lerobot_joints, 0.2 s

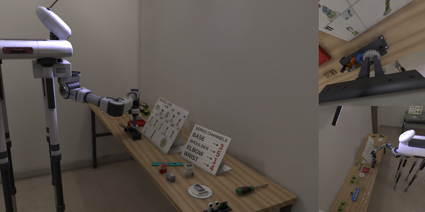R joints 61 80 -93 118 -99 92 -106, 667 -10 100, -1 0 -100, -29 -96 0, 13. Torso joints 658. Base. Camera 3 -1717 741, 43 86 -27, 90 -44 3
{"j1.pos": 61.0, "j2.pos": 80.4, "j3.pos": -92.8, "j4.pos": 117.9, "j5.pos": -99.4, "j6.pos": 92.1, "j7.pos": -106.2, "grip.pos": 12, "t1.pos": 657.7, "forward.pos": 0.0, "left.pos": 0.0, "turn_left.pos": 0.0}

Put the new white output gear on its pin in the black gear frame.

{"j1.pos": 61.1, "j2.pos": 80.1, "j3.pos": -93.4, "j4.pos": 117.8, "j5.pos": -100.0, "j6.pos": 91.7, "j7.pos": -106.2, "grip.pos": 0, "t1.pos": 657.7, "forward.pos": 0.0, "left.pos": 0.0, "turn_left.pos": 0.0}
